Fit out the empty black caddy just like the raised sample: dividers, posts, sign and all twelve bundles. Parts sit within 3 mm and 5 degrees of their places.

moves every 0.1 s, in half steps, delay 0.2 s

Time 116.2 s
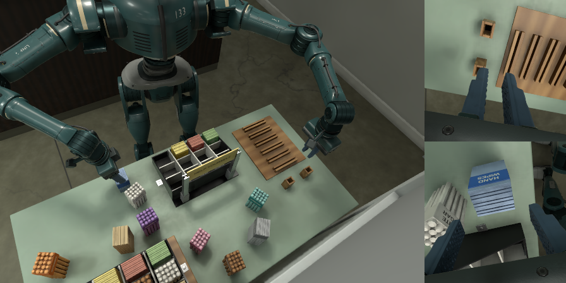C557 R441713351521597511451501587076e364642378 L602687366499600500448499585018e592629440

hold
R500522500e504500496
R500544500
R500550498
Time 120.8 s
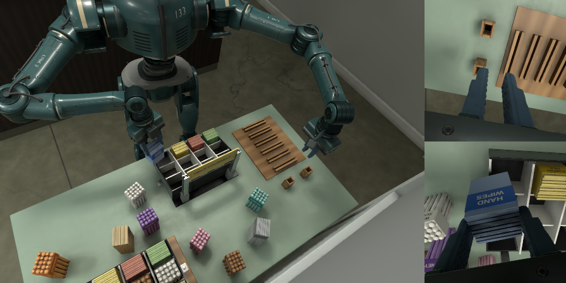C557 R471700369517597483571500571052e387644365 L602687366499600500448499585018e592629440

R519520512500524500500e535518495
R511548507500514500500e520526502
R504568502
R500578500
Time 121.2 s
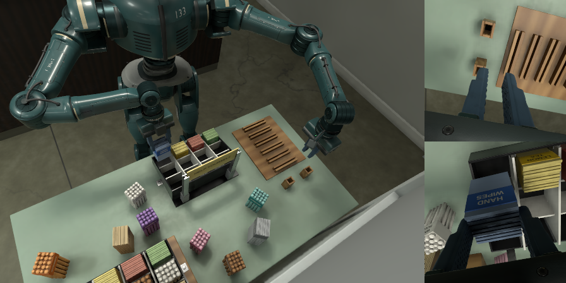C557 R476701372513597479585500552052e397647363 L603687366499600500448499585018e592629440

R500574502
R500558502
R500536500
R500518500
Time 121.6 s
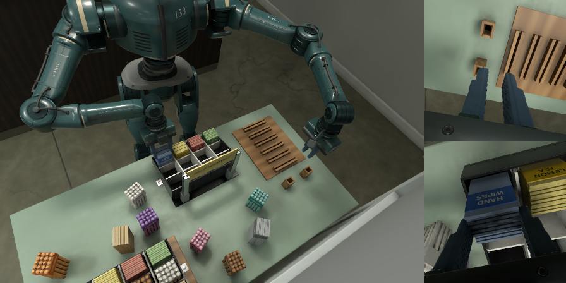C557 R477716372512597479586500550052e398655365 L602687366499600500448499585018e592629440

hold
hold
hold
R498500500500500500510
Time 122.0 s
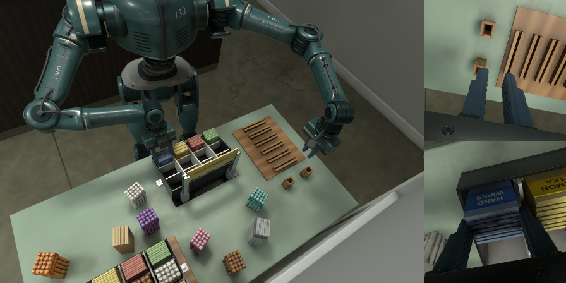C557 R477721373512597479586500551052e398657366 L603687366499600500448499585018e592629440

R498500500500500500508
R500500500
hold
R500496500
R500472500
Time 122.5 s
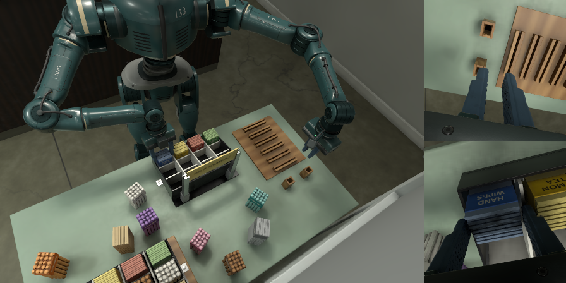C557 R477721373512597479586500551060e398657366 L602687366499600500448499585018e592629440

R498446496500500500516
R492430479500496500500
R480430460500492500500
R466456434500486500500e448452501
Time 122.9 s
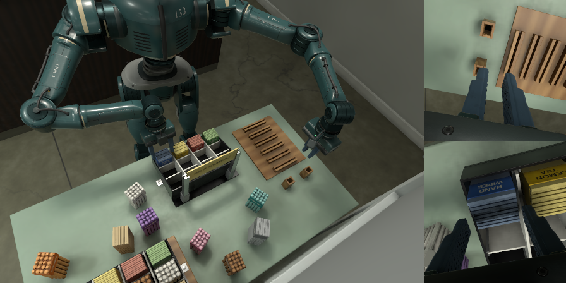C557 R476714372512597479586500551066e397655365 L603687366499600500448499585018e592629440

R454486415500480500500
R449502403500476500500
R449502405500476500500
R451502407500478500500
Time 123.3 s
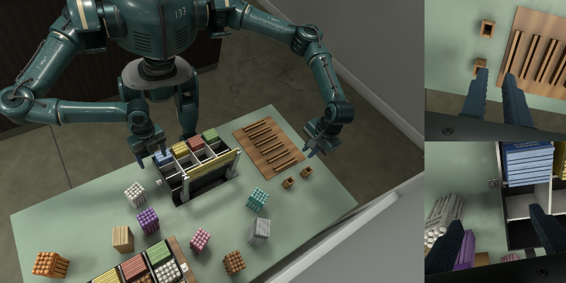C557 R469706357515597480580500561076e387646365 L602687366499600500448499585018e592629440

R456502415500480500500
R466502434498484500500
R478502456498488500500
R488502479
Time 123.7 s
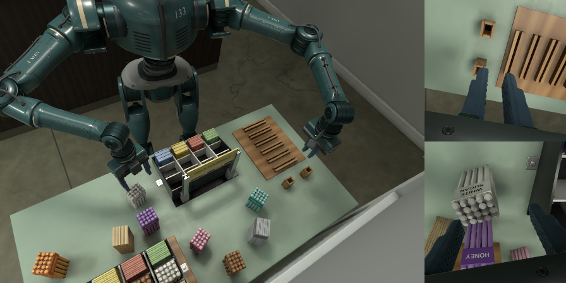C557 R458706337518597483568500573076e377642369 L602687366499600500448499585018e592629440

hold
hold
hold
hold
R500516500
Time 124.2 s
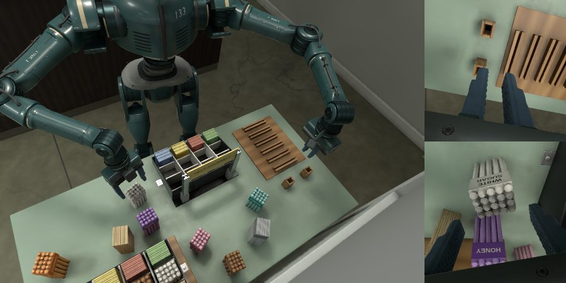C557 R457706334518597483566500575076e376642369 L603687366499600500448499585018e592629440

R502532500
R500542500
R500542500
R500536500
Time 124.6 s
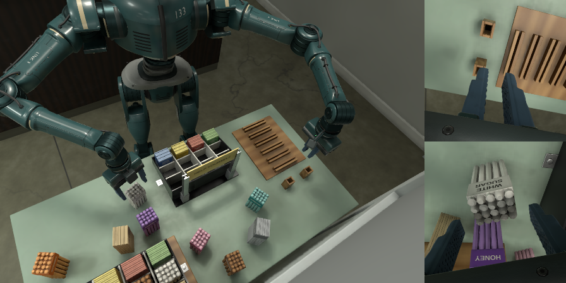C557 R457711334518597483566500575076e377644369 L602687366499600500448499585018e592629440

R500526500
R500516500
hold
R500500500
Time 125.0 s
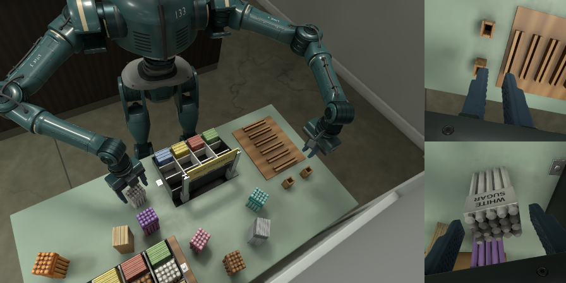C557 R457718334518597483566500575076e378647369 L602687366499600500448499585018e592629440

R500498500500500500472
hold
hold
R500500500
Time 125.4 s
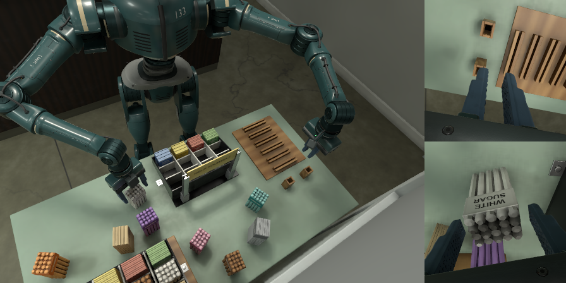C557 R457718334518597483566500575069e378647369 L602687366499600500448499585018e592629440

hold
hold
R500498500
R500490500500500500494
R500478500
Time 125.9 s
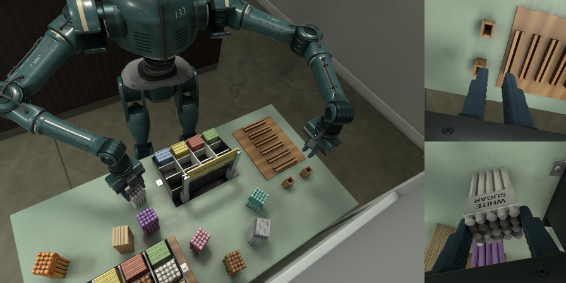C557 R457718334518597483566500575053e378647369 L602687366499600500448499585018e592629440

R500470500
R500468500
R500478500
hold
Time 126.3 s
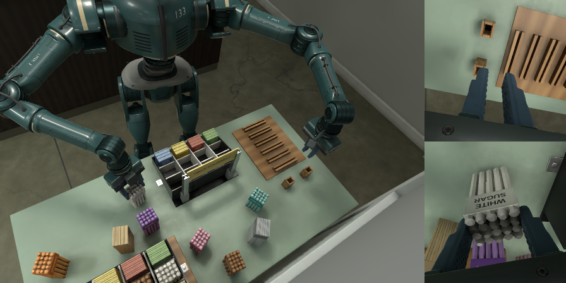C557 R457713334518597483566500575053e377645369 L602687366499600500448499585018e592629440

hold
hold
R500472500e496480498
R502442500
R511418507500502500500
